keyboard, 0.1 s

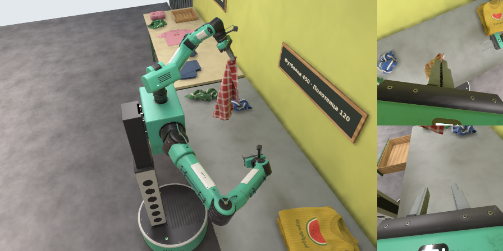R 272 1215 1042, -20 50 85, 98 1 22, 45. L 209 789 1423, 48 86 -18, -35 0 -94, 3. Base. Camera 2297, -4 68 74, 100 6 0

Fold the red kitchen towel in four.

L> f3 i1 e3 j1 x1
